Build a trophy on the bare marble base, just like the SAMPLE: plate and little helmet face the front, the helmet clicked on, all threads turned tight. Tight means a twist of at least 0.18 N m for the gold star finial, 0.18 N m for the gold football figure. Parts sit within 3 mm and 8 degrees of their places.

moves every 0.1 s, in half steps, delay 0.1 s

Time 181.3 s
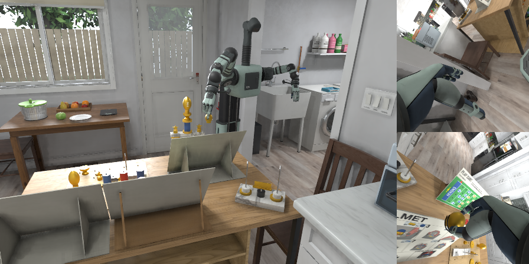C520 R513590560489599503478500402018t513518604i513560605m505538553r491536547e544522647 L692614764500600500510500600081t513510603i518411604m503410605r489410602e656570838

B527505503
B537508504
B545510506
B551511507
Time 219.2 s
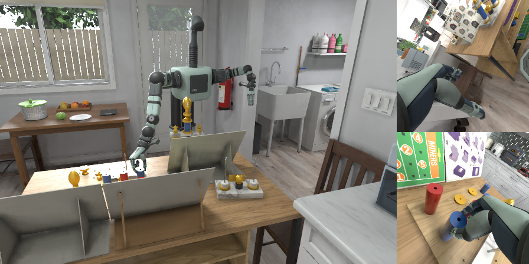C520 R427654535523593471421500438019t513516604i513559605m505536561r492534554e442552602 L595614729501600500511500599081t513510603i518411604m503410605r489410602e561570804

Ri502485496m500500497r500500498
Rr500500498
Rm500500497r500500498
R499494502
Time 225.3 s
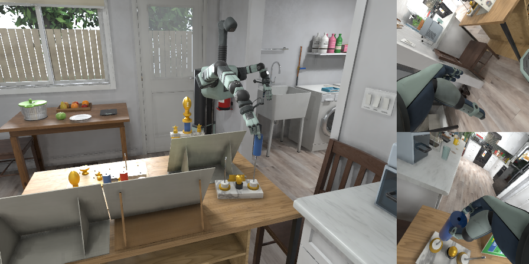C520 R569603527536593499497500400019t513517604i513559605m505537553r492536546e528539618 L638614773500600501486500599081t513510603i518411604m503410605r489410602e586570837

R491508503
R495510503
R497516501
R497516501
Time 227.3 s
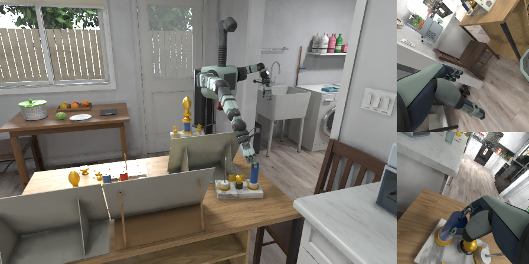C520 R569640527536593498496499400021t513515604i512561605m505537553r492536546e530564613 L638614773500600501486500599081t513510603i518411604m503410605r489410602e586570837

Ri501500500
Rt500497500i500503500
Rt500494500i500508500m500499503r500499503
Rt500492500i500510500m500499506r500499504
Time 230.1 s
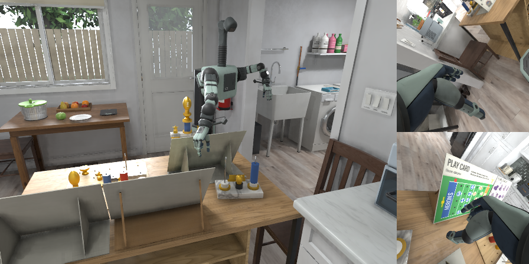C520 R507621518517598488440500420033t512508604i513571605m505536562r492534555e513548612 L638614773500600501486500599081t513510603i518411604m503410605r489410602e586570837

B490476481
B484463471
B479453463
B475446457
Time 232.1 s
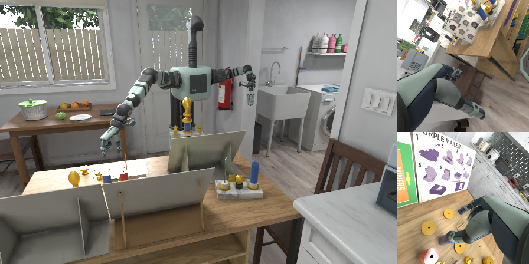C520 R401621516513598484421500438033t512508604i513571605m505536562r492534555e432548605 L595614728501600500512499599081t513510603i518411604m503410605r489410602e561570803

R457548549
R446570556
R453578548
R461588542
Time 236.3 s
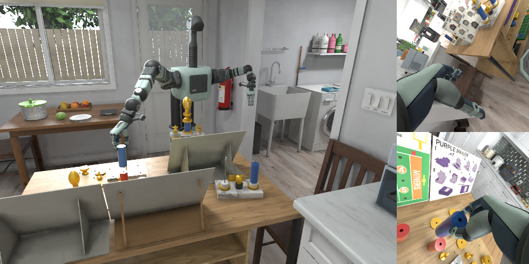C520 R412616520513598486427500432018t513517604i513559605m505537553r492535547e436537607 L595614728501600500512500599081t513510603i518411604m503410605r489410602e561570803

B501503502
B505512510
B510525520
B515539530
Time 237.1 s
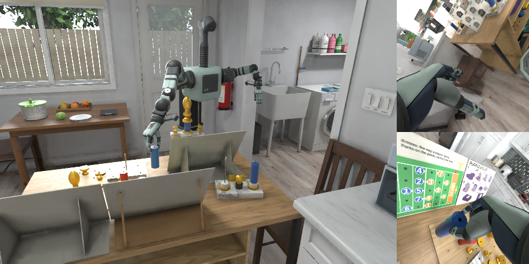C520 R457615518514598488435500424019t513517604i513559605m505538552r491536546e471537608 L615614746500600500501500600081t513510603i518411604m503410605r489410602e573570816

B520552542
B517544535
B513534527
B508521517
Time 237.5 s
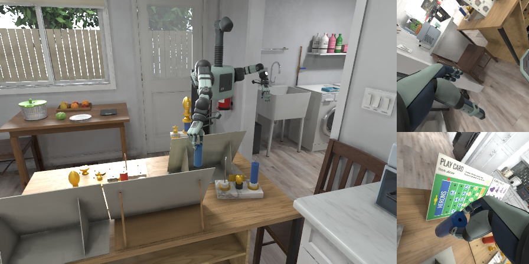C520 R505615523515598489445499417019t513517604i513559605m505538552r491536546e507537613 L634615768500600500489500599081t513510603i518411604m503410605r489410602e583570832

hold
hold
hold
hold
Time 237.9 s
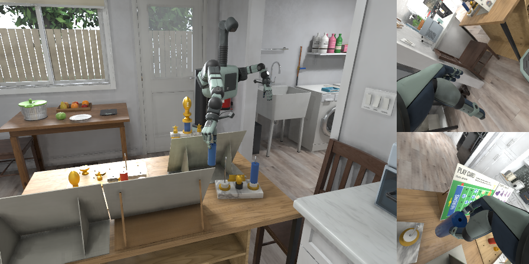C520 R516615524516598490447500415019t513517604i513559605m505538552r491536546e515538615 L638614773500600500486500599081t513510603i518411604m503410605r489410602e585570837

hold
hold
hold
hold
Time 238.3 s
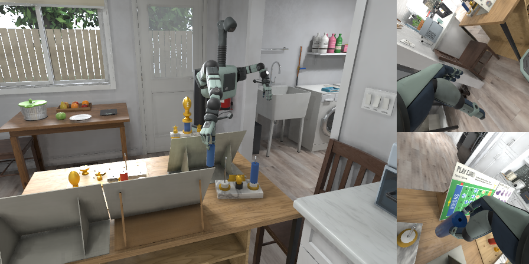C520 R515616524516598490447500415019t513517604i513559605m505538552r491536546e515538615 L638614773500600501486500599081t513510603i518411604m503410605r489410602e586570836

hold
hold
R523468501
R550436501
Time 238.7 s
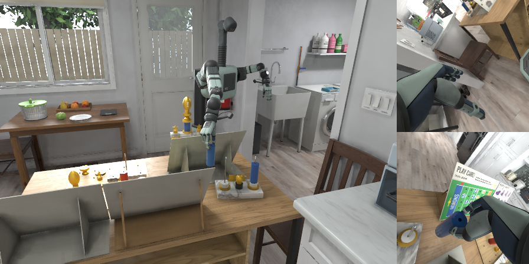C520 R515616524516598490447500415019t513517604i513559605m505538552r491536546e515538615 L638614773501600501486500599081t513510603i518411604m503410605r489410602e586570836

R569422501
R569434501
R561464500
R544496499
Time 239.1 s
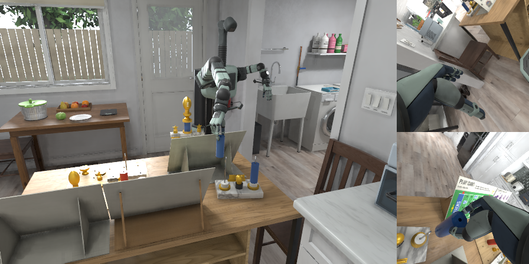C520 R527602524516598490447500415019t513517604i513559605m505538552r491536546e522533618 L638614773500600501486500599081t513510603i518411604m503410605r489410602e586570836

R523508501
hold
hold
hold
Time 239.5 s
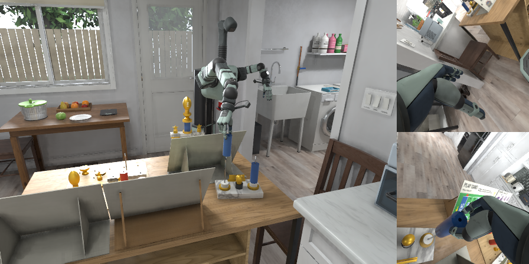C520 R534602524516598490447500415019t513517604i513559605m505538552r491536546e526535618 L638614772500600501486499599081t513510603i518411604m503410605r489410602e586570836

hold
hold
R496504505499500497500
R493510508
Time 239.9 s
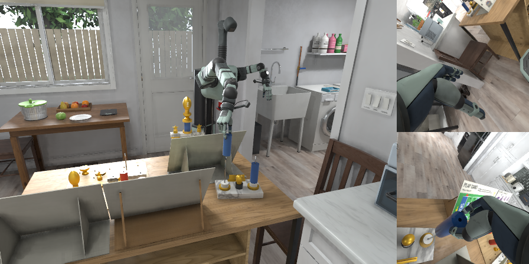C520 R534602524516598490447500415019t513517604i513559605m505538552r491536546e526535618 L638614773500600501486500599081t513510603i518411604m503410605r489410602e586570836

R491512508
R494514505501500498500
R497516501
R500516500
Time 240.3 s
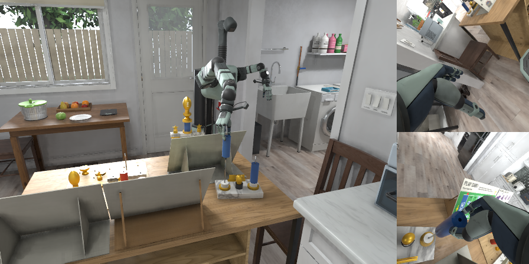C520 R533605525517598490447500415019t513517604i513559605m505538552r491536546e525534618 L638614773500600500486500599081t513510603i518411604m503410605r489410602e586570836

hold
R499502502
hold
hold
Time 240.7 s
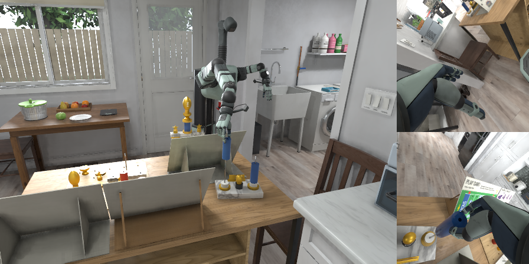C520 R533607524517598490447501415019t513517604i513559605m505538552r491536546e525535617 L638614773500600501486500599081t513510603i518411604m503410605r489410602e586570836

R499536502
R499574502
R498594499
R500592500
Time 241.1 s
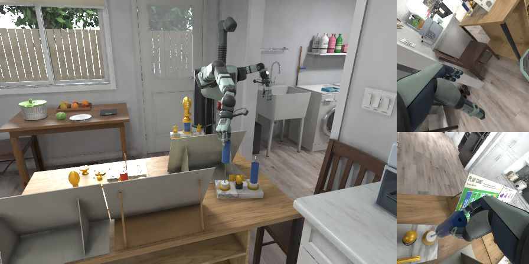C520 R533615525517598490447501415019t513517604i513559605m505538552r491536546e525540616 L638614773500600500486500599081t513510603i518411604m503410605r489410602e586570836

R499592502
R501586503
R499566502t503516496
R499542502t502512498i501489498
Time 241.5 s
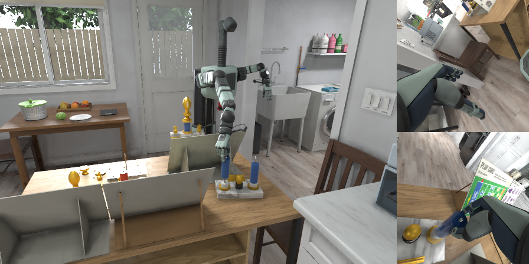C520 R533634524517598490447501415018t512517604i513559605m505538552r491536546e527553613 L638614773501600501486500599081t513510603i518411604m503410605r489410602e586570836

R500520500t500504499i500496499
R502506501t499500500i501500500
Rt500499500i501500500
Ri501500500
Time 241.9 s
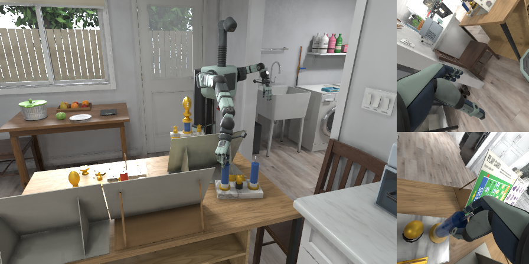C520 R533640524518598490447501415020t512516604i512561605m505538552r491536546e527558612 L638614773500600501486500599081t513510603i518411604m503410605r489410602e586570836

Rt501499500i500501500
Rt501497500i500503500
Rt501493500i500508500m500499503r500499503
Rt501492500i500509500m500498506r500499504
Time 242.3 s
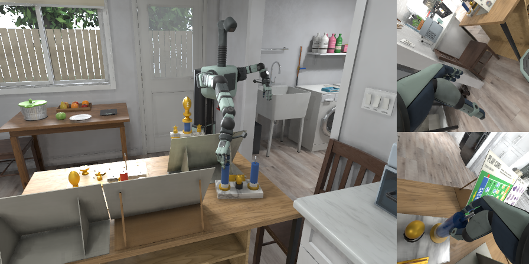C520 R534640524518598490447501415022t512515604i513563605m505538552r491536546e527558612 L638614773500600501486500599081t513510603i518411604m503410605r489410602e586570836

Rt500494500m500499507r501499504
Rm500499506r501499505
Rm500500504r500499505
R492484504m500500503r500499504
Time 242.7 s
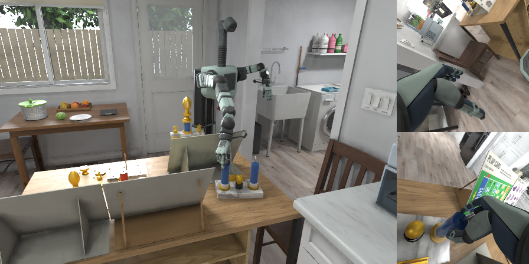C520 R534640524518598490447501415033t513508604i513571605m505536559r492535551e527558612 L638614773500600501486500599081t513510603i518411604m503410605r489410602e586570836

R487462508
R474444515500502500500t500497500i499503500r500500501
R464438520500504500500t500494500i499507500
R456434505500510500500t500491500i500509500
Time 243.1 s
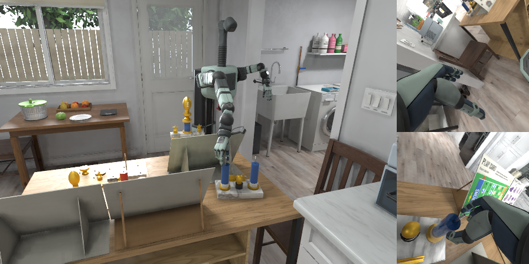C520 R531634526517598490447501415034t512507604i513572605m505536562r492534555e525550613 L638614773500600501486499599081t513510603i518411604m503410605r489410602e586570836

R454432481500518500500i500507500
R464450474500516500500
R481476486
R495496496500502500500
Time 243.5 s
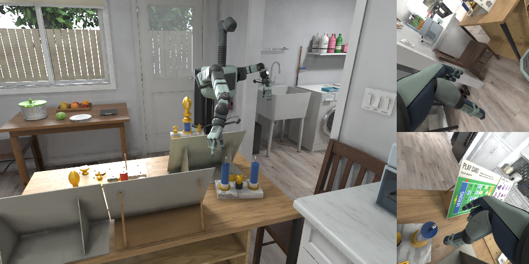C520 R523621524517598488439501421048t512498604i512581605m505536562r491534555e521544614 L638614773500600500486500599081t513510603i518411604m503410605r489410602e586570836

R499498502
hold
B499497498
B495488493
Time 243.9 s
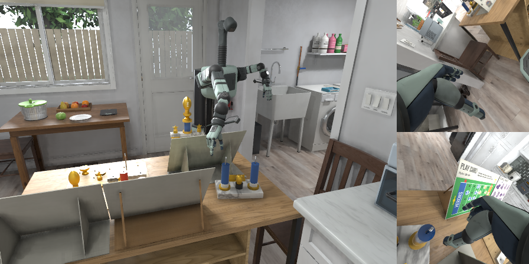C520 R522621523516598488438501421048t513498604i512581605m505536562r491534555e521544614 L638614773500600501486500599081t513510603i518411604m503410605r489410602e586570836

R498500499 B489476485
B484465477
B479455471
B475447466
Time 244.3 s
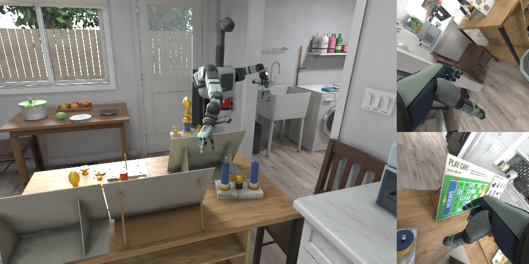C520 R507620520515598487435500424048t513498604i512581605m505536562r491534555e508544610 L632615765500600500490500599081t513510603i518411604m503410605r489410602e581570830

B473442463
B472441462
B472441462
B473444463
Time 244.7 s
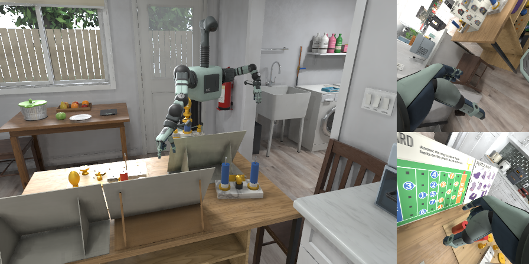C520 R459621514515598486428501431048t513498604i512581605m505536562r491534555e471543604 L609614744501600500500500600081t513510603i518411604m503410605r489410602e566570815

B476450467
B480458472
B485466478
B490478486
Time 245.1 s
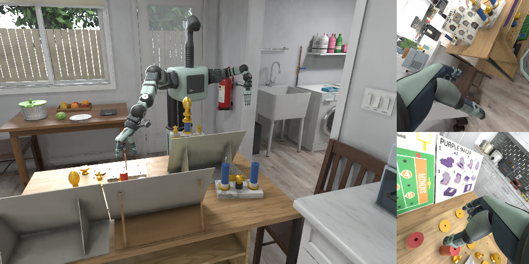C520 R415621513514598484421501438048t513498604i512581605m505536562r491534555e437544601 L587614728501600501510499600081t513510603i518411604m503410605r489410602e552570802

B496490494
hold
hold
hold
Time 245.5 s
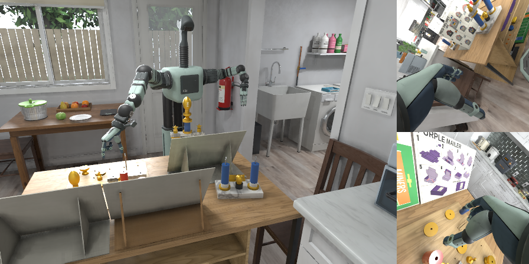C520 R404621513513598484420501440048t513498604i512581605m505536562r491534555e428543601 L581614724501600500512499599081t513510603i518411604m503410605r489410602e548570799

hold
hold
hold
hold
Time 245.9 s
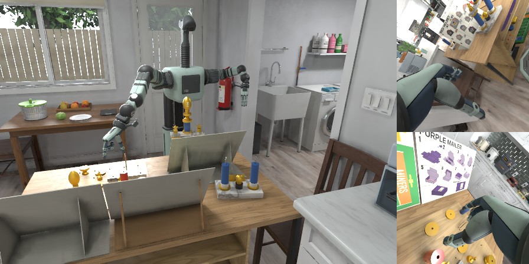C520 R404621513513598484420501440048t513498604i512581605m505536562r491534555e428544601 L582614724501600500512500599081t513510603i518411604m503410605r489410602e548570799

hold
R474510529500506500500
R445526556500512500500
R433548567500516500500
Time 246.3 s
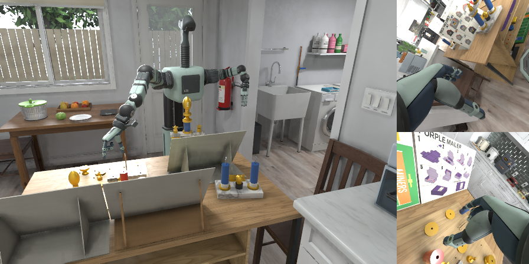C520 R403621515512598484419500441048t513498604i512581605m505536562r491534555e427543601 L582614724500600500512500599081t513510603i518411604m503410605r489410602e548570799

R440562558500516500500
R445572554500514500500
R451574549500514500500
R453576548500514500500
